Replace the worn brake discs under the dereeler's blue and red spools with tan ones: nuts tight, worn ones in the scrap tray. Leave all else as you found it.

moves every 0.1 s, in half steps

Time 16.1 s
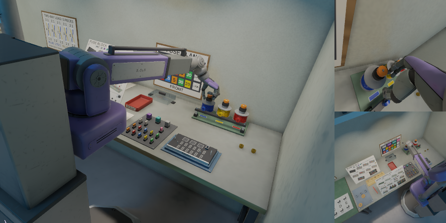C529 R571627538500600500600500505036t513522622i524574623m506573623r491531579l482533571e527574514

R493500573
R483500587i501497500
R499500564i500493499
R547498526i500497500m501491498
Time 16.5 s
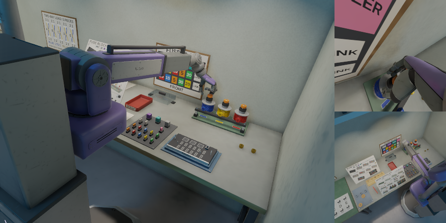C529 R572628552500600499600500505037t515522622i524573623m506575623r491531579l482533571e527575527

R563496483i500499500
R531496454i500501500
R505496441
R513498435m500501500
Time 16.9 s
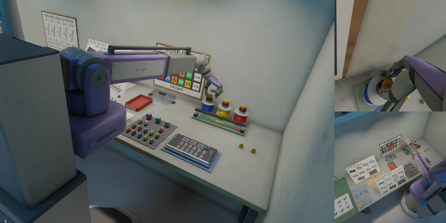C529 R578627544500600500600500505044t522514623i524574623m507573622r491531579l482533571e534574522

R501498438t491504499
R454500454t493510498
R437498493t498505499
R467498540t501501500
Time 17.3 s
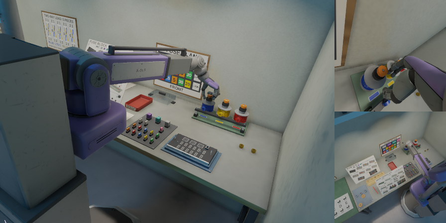C529 R571627538500600500600500505037t513522621i524574623m507574622r491531579l482533571e527574514

R493500573
R485500586
R475498569i501493500
R481498535m500491499
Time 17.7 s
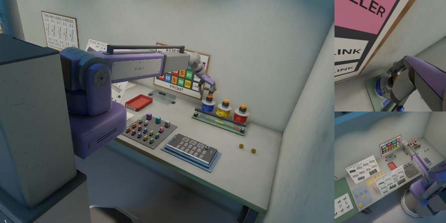C529 R569628553500600500600500505038t515521622i524574623m507576623r491531579l482533571e526575527

Ri500499500
hold
hold
Rm500501500
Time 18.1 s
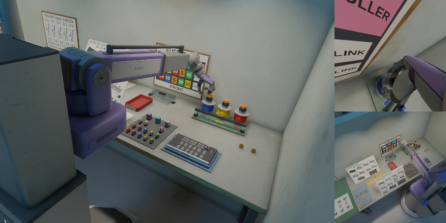C529 R568627553500600500600500505037t515521622i524573623m506573623r491531579l482533571e525575528

R508498497
R545498491
R576498483
R552498466
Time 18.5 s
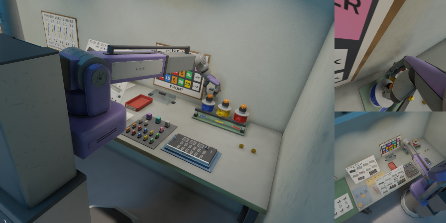C529 R579628551500600500600500505037t515521622i524573623m506574623r491531579l482533571e533575528

R514498446
R504496436
R512498433t493501500
R480500446t490509499
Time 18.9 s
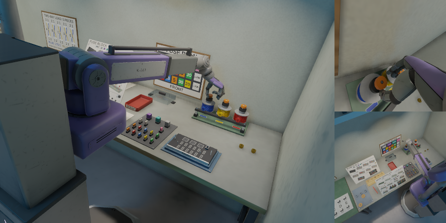C529 R580627539500600500600500505041t516517622i524573623m506574623r491531579l482533571e535574517

R437498469t494510499
R445498516t499503499
R482498559t502500500
R493500581
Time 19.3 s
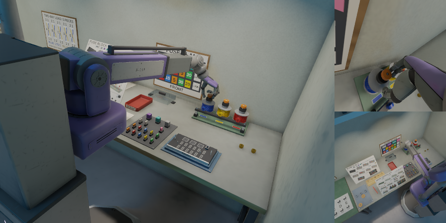C529 R572627543500600500600500505040t514522622i523580623m506575623r491531579l482533571e527574518

R484500582
R519500548i500495500m501494499
R564498504i500499500m501491499
R552496466m500498500
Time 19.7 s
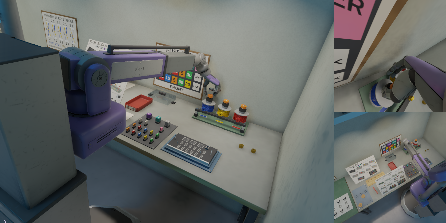C529 R578627551500600499600500505036t515522622i524573623m507573622r491531579l482533571e533575528

R516496445
R505496438
R513498435t493501500
R480500446t490508499
